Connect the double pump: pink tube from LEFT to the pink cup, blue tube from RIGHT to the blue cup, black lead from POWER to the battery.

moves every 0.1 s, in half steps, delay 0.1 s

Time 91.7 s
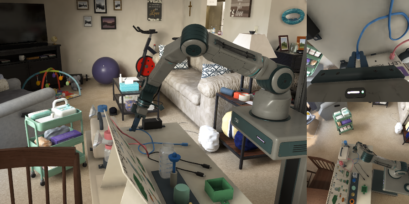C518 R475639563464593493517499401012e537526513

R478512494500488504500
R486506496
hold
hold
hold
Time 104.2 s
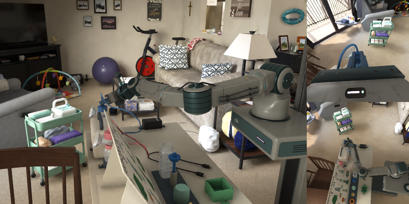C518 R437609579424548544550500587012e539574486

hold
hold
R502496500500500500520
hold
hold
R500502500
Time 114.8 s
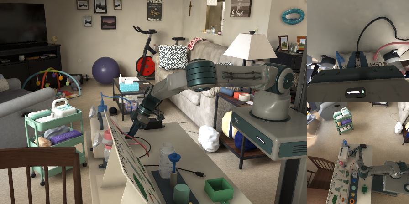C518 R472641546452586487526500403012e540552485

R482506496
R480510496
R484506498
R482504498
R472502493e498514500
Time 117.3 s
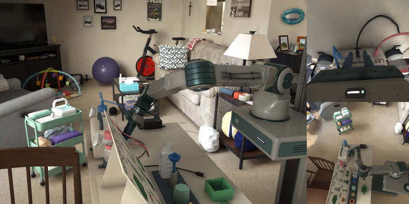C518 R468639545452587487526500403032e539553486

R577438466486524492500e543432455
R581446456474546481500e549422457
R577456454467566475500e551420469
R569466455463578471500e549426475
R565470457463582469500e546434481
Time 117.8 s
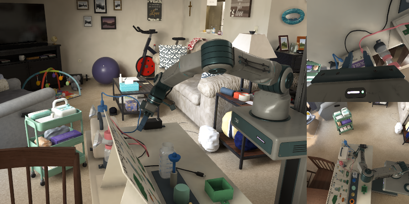C518 R487625535458590487488480403032e550535476

R563474459465584469500e544444483
R561478459469586467500e546452481
R559480459471586467500e544460481
R557480461473588469500e542468481
R557482463477588469500e542474479
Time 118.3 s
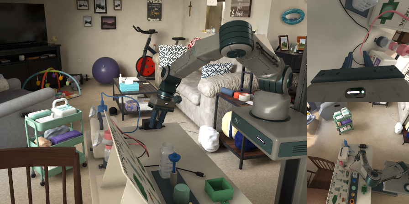C518 R503619524473595486420470449032e562521470

R557486465481588468500e541482477
R557488465483590470500e539490475
R557490465485590470500e539496473
R557494465489590470500e537502471
R557500465491592468500e535508471
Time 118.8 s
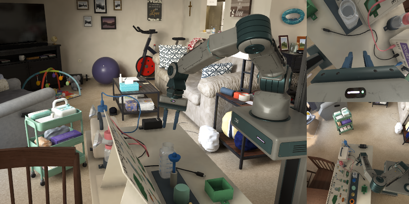C518 R518615515488598486404493528032e573516464

R557508463495592468500e533514469
R555516461497592470500e531522467
R547524457501590470500e527530465
R541534453503590470500e523540466
R535544449507590470500e521544466
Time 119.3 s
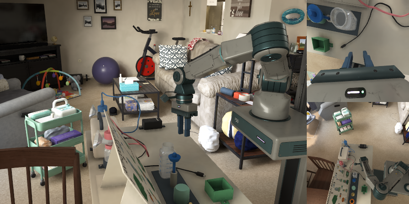C518 R532619505504599486457514589032e582521455

R531552447509590470500e515550468
R525556447511586472500e511550472
R523558448513580474500e511552474
R525554455512568478500e512544478
R525548463510552482500e510540482
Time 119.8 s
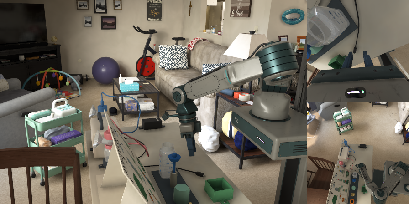C518 R539633491518597487534506594032e586534447

R521538474506530490500
R514526484502512496500
R508514492
hold
R500500500
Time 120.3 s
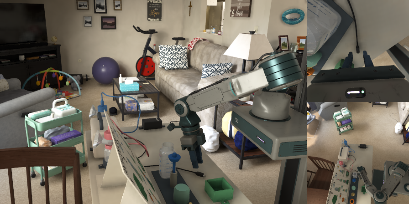C518 R543640486522597487551500586032e588540444

hold
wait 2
R504518498500502500500
R510536494
R508544494500502500500
R504536496e496526496
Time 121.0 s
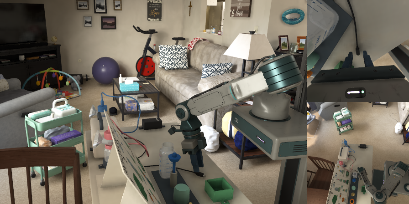C518 R545645485522597487552500586032e588542444

R502526500e498522496
R500516502e494516500
R500508500
hold
hold
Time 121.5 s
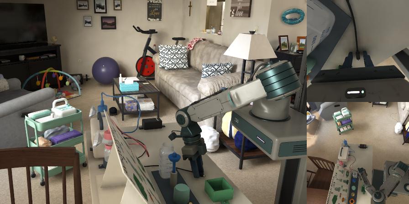C518 R545650485522597487552500585032e587546443

R500502500500500500468
hold
hold
hold
R500498502
R498480512498500502500
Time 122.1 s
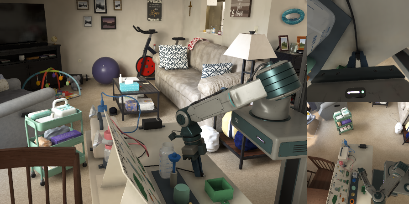C518 R545650485522597487552500585012e587546443

R495454526496498504500
R493432554492492512500e486456518
R492424578488486522500e477448526
R494424596483482530500e459446537
R494428606483480534500e441444553
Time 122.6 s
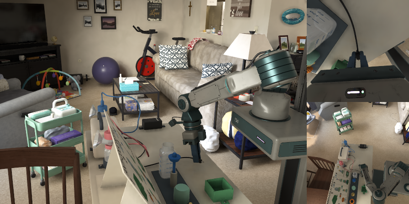C518 R543638495514597482547509588012e584538447

R492434610485478538500e427452566
R490442612485476540500e410458584
R485446616487474544500e400462604
R479450618487474548500e393466626
R475456617491474550500e397474644
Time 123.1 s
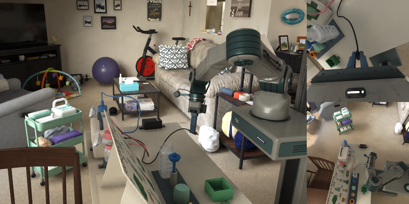C518 R541621524486594468521534592012e564525466

R471462617493474552500e405482660
R463468619495476554500e416496670
R459474621497478556500e440486685
R453480619499480556500e470472695
R447484619501482556500e494470696
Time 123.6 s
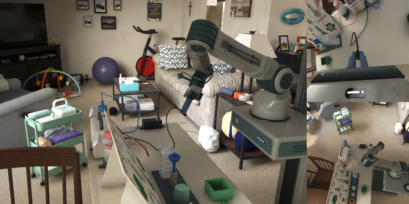C518 R532612555454577455482541589012e541520508

R441492617505486554500e510486684
R437500615507488554500e520502672
R432510611507492552500e527518661
R428520606507494548500e529534647
R422532594509496544500e521554622
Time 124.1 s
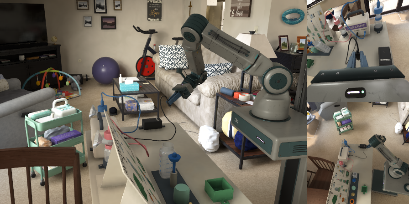C518 R517610584429549449454522586012e543518555

R422544576509498538500
R431552547505500530500
R446554521504500520500
R462544503502502512500
R478534494
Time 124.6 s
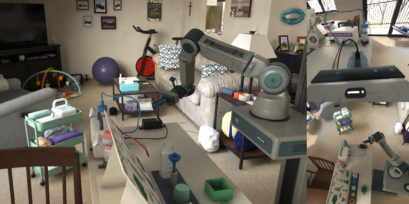C518 R499621602418527449447501585012e545535578

R490520494
hold
hold
R500500498
hold
hold
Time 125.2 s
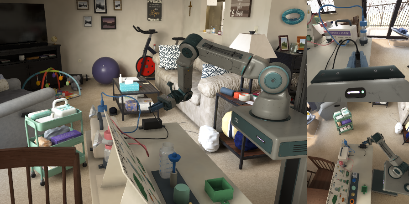C518 R496625601417526450448500586012e544539578

hold
R498518494
R496536488502500498500
R496536488e490524494
R496522492e492518494
R492518494e492518494
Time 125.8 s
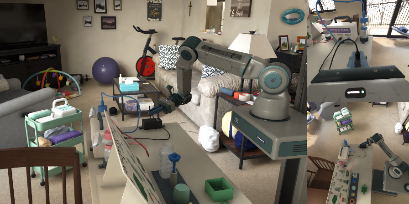C518 R495631599418527450448500586012e543543578

R488520492e494518498
R490518494
R494518494
R498526498
R500534498
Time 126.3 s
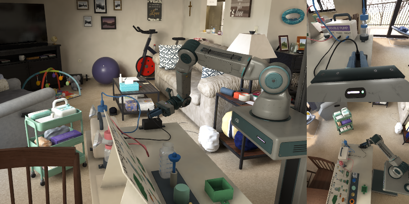C518 R494634598417526450448499586012e542546578

R500532498
hold
hold
R500524498
R500522498
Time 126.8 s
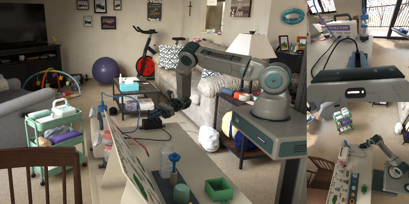C518 R494636598417523450448499586012e543549579

R500510500
R502500502
R502496502
hold
hold
R502496500500500500520
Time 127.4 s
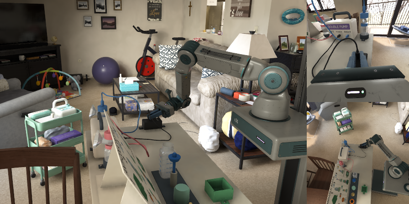C518 R494636598418527450448500585012e542547578

hold
hold
R500502500
R512498506
R532490519
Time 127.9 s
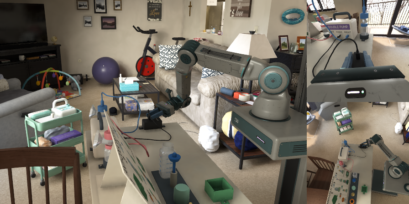C518 R494635599418527450448500585032e543547578

R553478531
R567464539e541466547
R569458542e555450555
R559456535e549454543
R541464525
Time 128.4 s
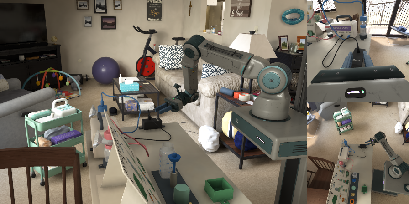C518 R507629607417527450449500586032e550540587

R524474515
R512486510
hold
R500500500
R500500498
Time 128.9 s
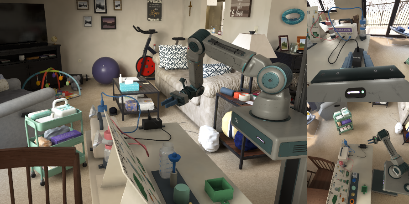C518 R514623611418527450448500586032e555535590

hold
hold
hold
hold
hold
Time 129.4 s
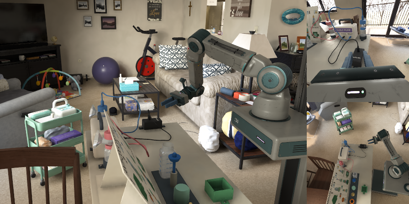C518 R514623611418527450448500585032e555535590

hold
hold
hold
hold
hold
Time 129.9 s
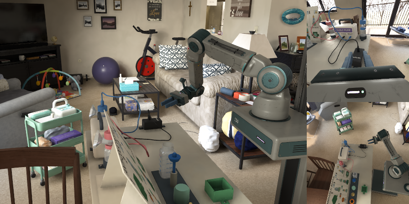C518 R514623611418527450448500585032e555535590

done
